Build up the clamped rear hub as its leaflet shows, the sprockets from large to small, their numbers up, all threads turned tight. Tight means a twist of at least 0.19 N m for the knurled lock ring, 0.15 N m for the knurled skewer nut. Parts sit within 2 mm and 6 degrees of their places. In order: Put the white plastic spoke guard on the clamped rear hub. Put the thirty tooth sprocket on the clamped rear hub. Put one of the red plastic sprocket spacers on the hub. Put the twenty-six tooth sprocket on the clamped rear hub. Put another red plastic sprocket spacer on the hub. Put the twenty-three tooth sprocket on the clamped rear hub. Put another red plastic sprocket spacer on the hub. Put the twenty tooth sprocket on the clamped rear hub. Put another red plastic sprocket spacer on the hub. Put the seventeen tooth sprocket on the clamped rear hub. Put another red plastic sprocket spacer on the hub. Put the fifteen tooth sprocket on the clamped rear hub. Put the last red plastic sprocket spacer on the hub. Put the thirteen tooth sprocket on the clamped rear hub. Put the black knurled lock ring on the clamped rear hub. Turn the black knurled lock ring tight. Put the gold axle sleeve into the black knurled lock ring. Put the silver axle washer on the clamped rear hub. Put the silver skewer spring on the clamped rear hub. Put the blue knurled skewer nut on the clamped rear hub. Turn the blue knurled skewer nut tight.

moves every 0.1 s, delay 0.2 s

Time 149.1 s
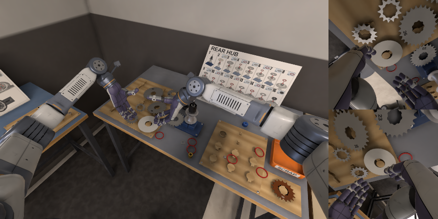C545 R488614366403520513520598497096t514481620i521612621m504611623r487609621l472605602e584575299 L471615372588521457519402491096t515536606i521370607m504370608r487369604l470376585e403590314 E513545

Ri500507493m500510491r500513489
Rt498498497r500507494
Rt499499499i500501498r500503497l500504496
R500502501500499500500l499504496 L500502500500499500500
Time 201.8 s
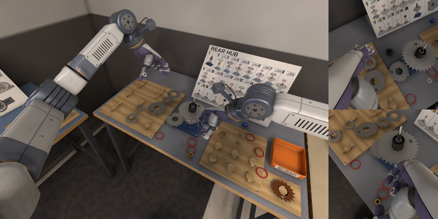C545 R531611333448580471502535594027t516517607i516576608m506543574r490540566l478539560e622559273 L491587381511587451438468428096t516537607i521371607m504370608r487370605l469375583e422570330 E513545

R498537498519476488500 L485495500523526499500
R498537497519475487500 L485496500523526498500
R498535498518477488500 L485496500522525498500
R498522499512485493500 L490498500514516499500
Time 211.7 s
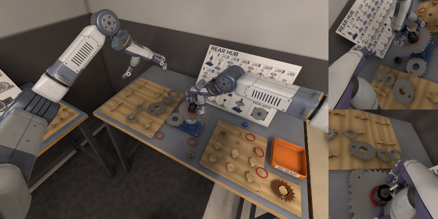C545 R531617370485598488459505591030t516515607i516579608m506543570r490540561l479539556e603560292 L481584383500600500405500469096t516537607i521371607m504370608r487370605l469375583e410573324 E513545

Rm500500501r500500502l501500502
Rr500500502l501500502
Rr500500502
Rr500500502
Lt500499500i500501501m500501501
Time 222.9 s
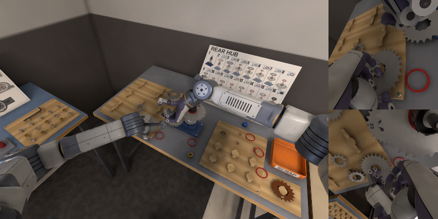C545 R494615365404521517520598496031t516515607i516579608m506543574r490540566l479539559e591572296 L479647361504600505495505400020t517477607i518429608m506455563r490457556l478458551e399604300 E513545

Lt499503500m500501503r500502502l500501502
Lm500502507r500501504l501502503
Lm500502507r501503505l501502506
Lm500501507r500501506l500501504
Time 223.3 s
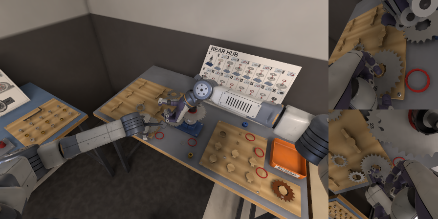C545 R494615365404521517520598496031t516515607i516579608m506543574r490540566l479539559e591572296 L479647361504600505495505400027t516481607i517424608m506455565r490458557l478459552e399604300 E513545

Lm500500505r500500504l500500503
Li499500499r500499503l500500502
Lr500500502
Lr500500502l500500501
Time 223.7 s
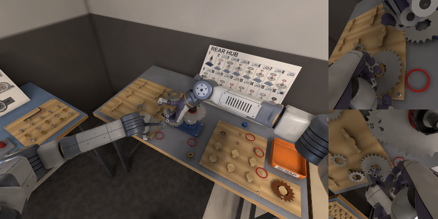C545 R494615365404521517520598497031t516515607i516579608m506543574r490540566l479539559e591572296 L479647361504600505495505400026t516482607i517424608m506457573r490459563l478460557e399604300 E513545

R498499501 L500498500l500500501
R490499504500498500500 L500488500r500500501
R482500507500496500500 L499478500
R485501506 L496473500497497498500l501501501
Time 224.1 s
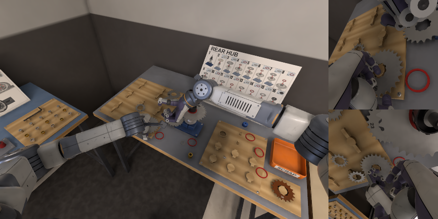C545 R493615365404521517520598497031t516515607i516579608m506543574r490540566l479539559e590572297 L479646361504600505495505400026t516482607i516424607m506457574r490459565l478460559e399604300 E513545

L492474500492494495500
R500500500 L488476500485489491500
L486477500479485488500
L483477500476483486500e495487507
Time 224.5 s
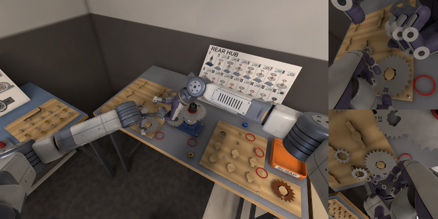C545 R489615367403521514520598497031t516515607i516579608m506543574r490540566l479539559e585573299 L478636361509600498501498400026t516482607i516424607m506457574r490460566l479461560e398601302 E513545

L480477501474482486500
L481478501474482486500
L484480501475482485500
L487484503476483485500
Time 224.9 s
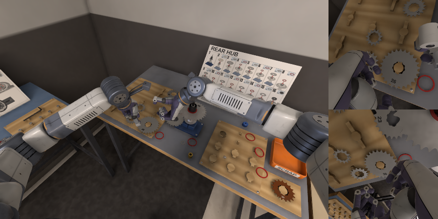C545 R489615367403521514520598497031t516515607i516579608m506543574r490540566l479539559e585573299 L471626360530591470521463409026t516482607i516424607m506457574r490460566l479461560e396596304 E513545

L489487505475482486500
L493489509475483486500
L496490512475483486500
L500492515475483486500e509495511
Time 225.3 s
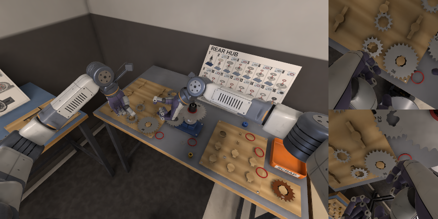C545 R489615367403521514520598497031t516515607i516579608m506543574r490540566l479539559e585573299 L467619361556568453530430435026t516482607i516424607m506457574r490460566l479461560e396595305 E513545

L504495518475482486500e511494512
L507498522476481486500
L509501522477483487500
L507502515485489491500
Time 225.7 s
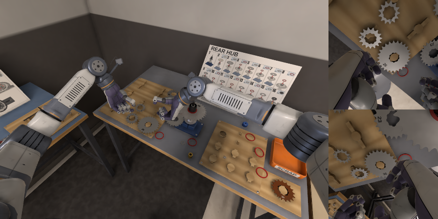C545 R489615367403521514520598497031t516515607i516579608m506543574r490540566l479539559e585573299 L468615367579537451526408471026t516482607i516424607m506457574r490460566l479461560e400594310 E513545

hold
hold
hold
hold
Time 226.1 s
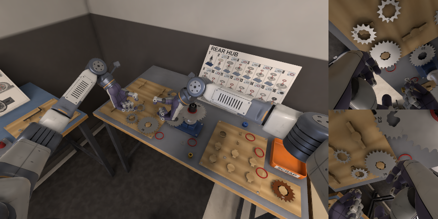C545 R489615367403521514520598497031t516515607i516579608m506543574r490540566l479539559e585573299 L471615372588520457518402491026t516482607i516424607m506457574r490460566l479461560e406595313 E513545

Lt500502501i500498501m500500501
Lt501510509i500488505m499496513r500501505l500500501
Lt501526513i501466506m498473535r498491529l500500515
Lt500540506i503456500m498435537r496456548l497480540
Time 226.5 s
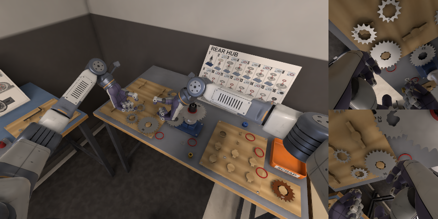C545 R489615367403521514520598497031t516515607i516579608m506543574r490540566l479539559e585573299 L471615372588521457519402490027t516482607i516424608m506457574r490460566l479461560e406595313 E513545

Lt497543492i505462494m499422520r496420535l492438538
Li504479493m500444501r498424511l490416508
Lt499514490m500475494r502452490l491436485
Lm500490495r502481491l499474484
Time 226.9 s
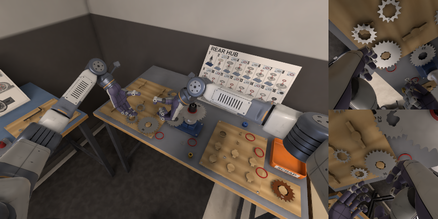C545 R489615367403521514520598497031t516515607i516579608m506543574r490540566l479539559e585573299 L471615372588521457519402490096t516527614i520375609m504387615r486402616l473423606e406595313 E513545

Lt501502497m500494497r501492495l501493492
Rt500499501i500502501m500500501 Lt500501499l501496495
Rt501491508i500514505m499505511r500499505l500500502 Ll500497496
Rt502476513i501532506m498527535r498509529l500500515
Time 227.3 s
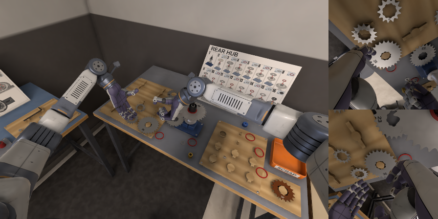C545 R489615367403521514520598497031t516515607i516579608m506543574r490540566l479539559e585573299 L471615372588521457519402490096t515536606i521371607m504370609r488370605l470377586e406595313 E513545

Rt501462506i504541500m497565538r495543548l497520540
Rt499459492i505535494m499578521r495575537l492562539
Rt497472488i504520493m500556501r497574512l488583509 Ll500500501
Rt498486490m500525493r502546494l493565484
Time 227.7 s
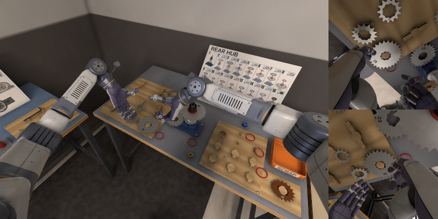C545 R489615367403521514520598497096t517485619i518617612m504586616r487562608l478546590e585573299 L471615372588521457519402490096t515537606i521371607m504370608r487369605l469375583e406595313 E513545

Rm500510495r503522491l498529480 Ll500499500
Rr502511493
R500506500l501503496 L500506500
R499516499499502500500 L501517501499502500500
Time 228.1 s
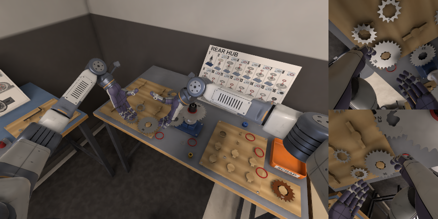C545 R489615367403521514520598497096t515464607i521630607m504628609r487627608l469623586e585573299 L471615372588521457519402490096t515537606i521371607m504370608r487369605l469375584e406595313 E513545

R499523498 L501524502
R498522500 L502522502
R499517501 L502517500
R499510500 L501510499
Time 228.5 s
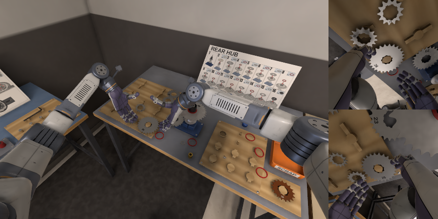C545 R489621366403521515520598496096t515464607i521630607m504630608r488631604l470624584e584575298 L471621373587520455518402491096t515537606i521371607m504370608r487369605l470376584e408597313 E513545

R498505500 L501505499
R497502501 L503502499
R495501501 L505501499
R495500502 L505500498
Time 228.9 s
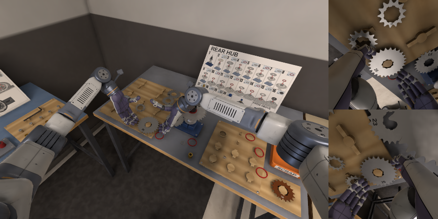C545 R488625367403521515520598496096t515464607i521630607m504630608r488631604l470624584e583578298 L472625372587520455518402491096t515537606i521371607m504370608r487369605l470376584e409598312 E513545

R495500502 L505500498
R494500501 L506501498
R494499501 L506500499
R495498501 L505499499i501500501m501502502
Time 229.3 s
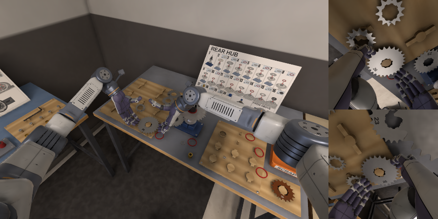C545 R487625368404522515521598496096t515464607i521630607m503632607r488631604l470624584e581578299 L473625372587522456519402490096t515537606i521370606m504368607r487369605l470376584e409598312 E513545

R496495501m501497503e500496502 L504496499i501501501m501503502
R496491500m502496503 L503492499m501504503
R497486500501500502500i501498502m502494504 L502487499m501506503
R497483499 L502483499i501503502
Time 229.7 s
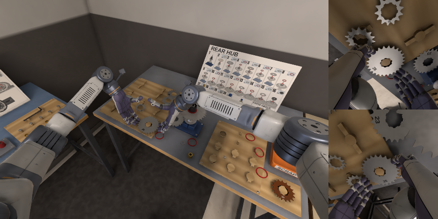C545 R486624367404523515522597495096t515464607i521631606m503634606r488631604l470624584e581577299 L474624372587523456520403490096t515537606i521369606m504366606r487369605l470376584e409598312 E513545

R497480500i500499500m502491505 L503481499m501507504
R497480501 L503480499m500507504
R497483501m502490506 L503484499i500503502
R497490500i500501500m502489506 L503491499m500507504
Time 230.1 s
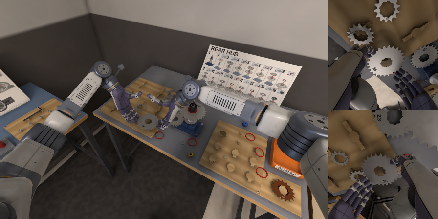C545 R486618367404523516522597495096t515464607i521629607m504635606r488631604l470624584e582573300 L474618372587522456520403490096t515537606i521369606m504367606r487369605l470376584e409597313 E513545

Rm501488506 Lm500507504
Rm501488506 Lm500508505
Rm501488506
Li500503502m501508505
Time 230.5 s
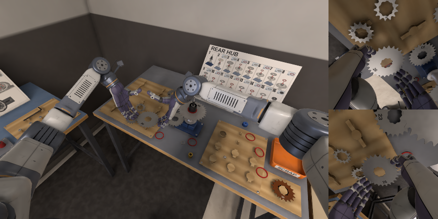C545 R486615367404523515523597495096t515464607i521630607m504633606r488631604l470624584e582571300 L474615372587523456520403490096t515537606i521370607m504368607r487369605l470376584e408595314 E513545

R497496500m502488506 L505497498
R505484500m502487506 L513485498m501508505e500494503
R513471501502499503500i500500499m502487506 L521471498500500497500e499487507
R518462501m502486507 L526463497501499497500e502486509
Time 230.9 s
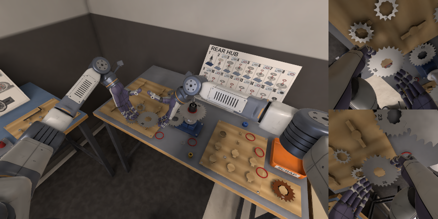C545 R487614367404523515523597495096t515464607i521629607m504632607r488631604l470624584e583571300 L474614372587523456521403491096t515537606i521371607m503369608r487369605l470376584e408595314 E513545

R519461500502498502500i500501499 L527463497m502509505
R518461499502498502500 L527463497501499496500m502509504
R517462500i500502499m502487507 L526463498
R517462500502499503500 L527463498e509485512
